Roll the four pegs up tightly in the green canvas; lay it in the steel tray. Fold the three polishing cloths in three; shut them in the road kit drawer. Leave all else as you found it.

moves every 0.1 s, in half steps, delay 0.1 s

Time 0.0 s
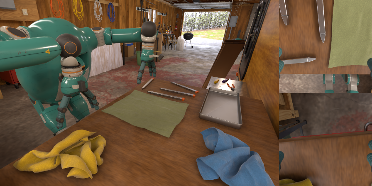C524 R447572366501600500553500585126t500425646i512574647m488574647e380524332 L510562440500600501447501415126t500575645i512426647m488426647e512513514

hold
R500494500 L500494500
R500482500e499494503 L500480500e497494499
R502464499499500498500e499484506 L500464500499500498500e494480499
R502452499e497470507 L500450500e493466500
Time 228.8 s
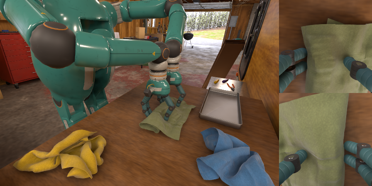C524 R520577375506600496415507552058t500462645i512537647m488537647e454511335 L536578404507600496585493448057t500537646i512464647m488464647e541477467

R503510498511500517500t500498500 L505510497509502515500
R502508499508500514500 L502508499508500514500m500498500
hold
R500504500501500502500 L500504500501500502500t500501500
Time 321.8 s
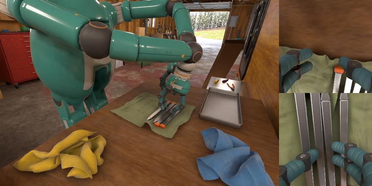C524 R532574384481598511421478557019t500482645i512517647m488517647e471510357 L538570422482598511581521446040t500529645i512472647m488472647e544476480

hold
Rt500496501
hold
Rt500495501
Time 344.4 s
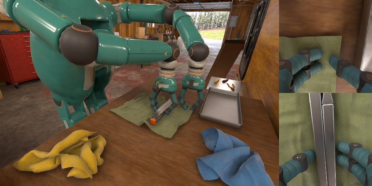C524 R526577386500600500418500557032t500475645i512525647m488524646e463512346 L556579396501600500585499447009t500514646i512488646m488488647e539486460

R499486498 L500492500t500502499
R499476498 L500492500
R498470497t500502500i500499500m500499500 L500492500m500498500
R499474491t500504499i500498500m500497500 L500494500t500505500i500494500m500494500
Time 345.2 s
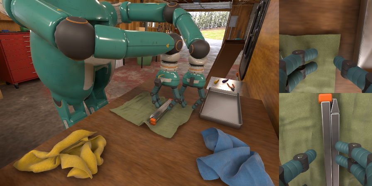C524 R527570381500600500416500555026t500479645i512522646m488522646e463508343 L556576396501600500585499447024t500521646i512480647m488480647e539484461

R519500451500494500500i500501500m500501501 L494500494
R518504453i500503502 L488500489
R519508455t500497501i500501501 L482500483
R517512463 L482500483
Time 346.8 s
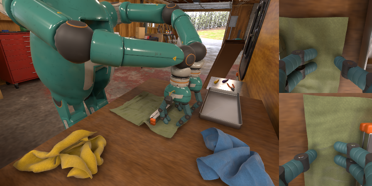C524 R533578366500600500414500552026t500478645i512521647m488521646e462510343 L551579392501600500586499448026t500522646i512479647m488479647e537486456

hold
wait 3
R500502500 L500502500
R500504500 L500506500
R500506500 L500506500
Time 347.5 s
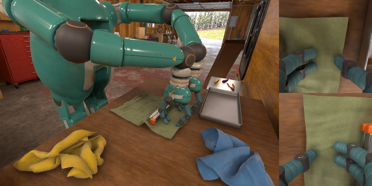C524 R533578366500600500414500552025t500478645i512521647m488521646e462510343 L551579392501600500586499448026t500522646i512479647m488479647e537486456

R500508500 L500506500
L500508500
Lm500499500
R500506500t500499501 Li500499500
Rt500503501i500496500m500497500 L500506500t500496500i500503500m500504500
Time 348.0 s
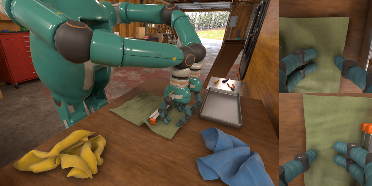C524 R533578366500600500414500552025t500478645i512521647m488521646e462510344 L551579392501600500586499448025t500522645i512480646m488480646e537487456

Rt500504500i500495500m500496500 Lt500495500i500504500
Rt500505500i500495500m500496500 L501504502t500495500m500504500
R498504501t500505500i500495500m500496500 L501504502t500495500i500504500m500504500
Rt500504500i500495500m500496500 Lt500495500i500504500m500504500
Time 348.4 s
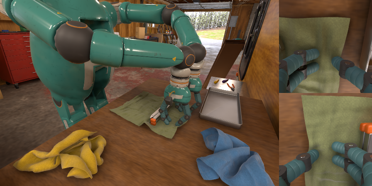C524 R533578366500600500414500552019t500481645i512518647m488518646e462510343 L551579392501600500585499448019t500518645i512482646m488483646e537487456

Rt500504500i500495500m500496500 Lt500495500i500504500m500504500
Rt500504500i500494500m500495500 Lt500495500i500504500m500505500
Rt500504500i500494500m500495500 Lt500496500i500504500
R502504499t500504500i500494499m500495500 Lt500496500i500504500m500505500
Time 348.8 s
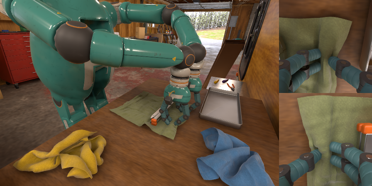C524 R533578366500600500414500552009t500487645i512512647m488512647e462510343 L551579392501600500585499448008t500512645i512486646m488487647e537486456

Rt500504500i500494499m500495500 Lt500496500i500505500m500505500
Rt500504500i500494500m500495500 Lt500496500i500505500m500505500
R500506500t500505500i500495500m500494500 Lt500496500i500505500m500505500
Rt500505500i500495500m500493499 Lt500496500i500505500m500505500
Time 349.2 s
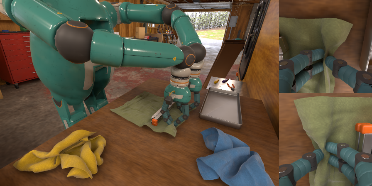C524 R533578366500600500414500552001t500490646i512507647m488509647e462510344 L551579392501600500585499448000t500507645i512491647m488491647e537486456

Rt500501499m500497499 Lt500495500i500506500m500506500
Rt500513494i500490496m500488495 Lt500494499i500506499m500507499
R499506498t500523487i500482490m500480490 L503508501t500499499i500507499m500502499
Rt500530481i500477486m500475486 Lt500487494i500511495m500511495
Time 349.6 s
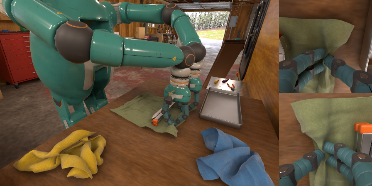C524 R533578367500600500414500552000t500492645i512503647m488505646e462510344 L551579392501600500585499448000t500507647i512493648m488493648e537486456

R501506497t500528482i500478487m500479488 L501506502t500477487i500519490m500519490
Rt500527483 Lt500469480i500525486m500526486
hold
hold
Lm500524487
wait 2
R498498497 L502498503501500502500
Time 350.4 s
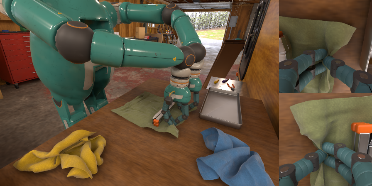C524 R533578367500600500414500551000t500493645i512503646m488504646e463510344 L551579391500600499585499448000t500505646i512494647m488495647e537486456

R496490498498502501500 L500490504
R496484500 L497484507
R493480500 L495478508
R489482502 L492478510
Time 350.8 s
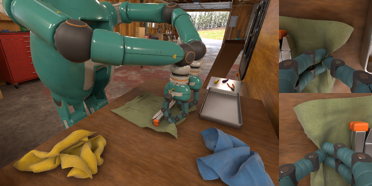C524 R533576367500600500415500552000t500493645i512502646m488504646e462509343 L550577392500600500585500448000t500505646i512494647m488495647e537485457

R488484503 L490480511
R488486503 L489484512
R486486504 L487484513
R485488507 L485486514
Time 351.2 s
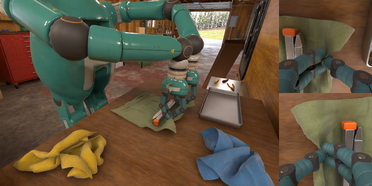C524 R530572368500600500415500552000t500493645i512502646m488504646e461508341 L547572394500600499585500448000t500505646i512494647m488495647e538481459

R485490507 L485488514
R483494506 L483490515
R481494507 L483492515
R479496508 L482496516
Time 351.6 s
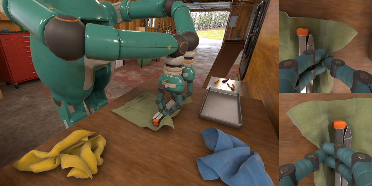C524 R527570371500600500415500552000t500493645i512502646m488504646e460507339 L543570396500600500585500448000t500505646i512494647m488495647e539477462

R479498508 L482498516
R483502506 L482502513
R487504506 L485506514
R489506505 L487512513
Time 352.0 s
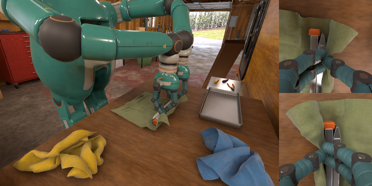C524 R524570373500600500415500552000t500493645i512502646m488504646e458508337 L539569399500600500585500448000t500505646i512494647m488495647e540475464

R489506502 L490514511
R494506499 L494510506
L498504504
hold
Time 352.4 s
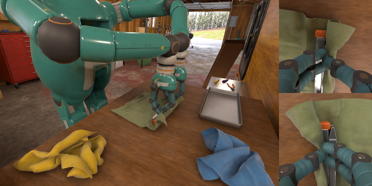C524 R522571374500600500415500552000t500493645i512502646m488504646e457508337 L537571400500600500585500448000t500505646i512494647m488495647e540475464

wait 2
R497502499 L500506504
R494506501i500479488 L499510506t500471481i500524487m500523487
R489506502t500519489i500486492m500486493 L494508506t500479487i500517491m500516491
R489504502t500505497i500500498m500499498 L493504507t500496495i500504496m500503496
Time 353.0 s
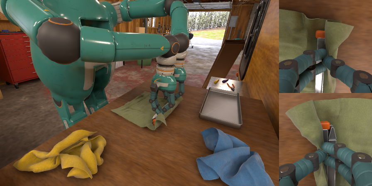C524 R522571374500600500415500552000t500493645i512502646m488504646e457509337 L537572400500600500585500448000t500505646i512494647m488495647e540476464

R488502503t500494500i500509500m500508500 L490502511t500508499i500494499m500493499
R487502506t500495501i500508501m500507501 L489502512t500504500i500497500m500496500
R487500506t500486501i500515501m500514501 L489500509t500513501i500488501m500488501
R488500507t500487501i500510501 L489500505m500490501
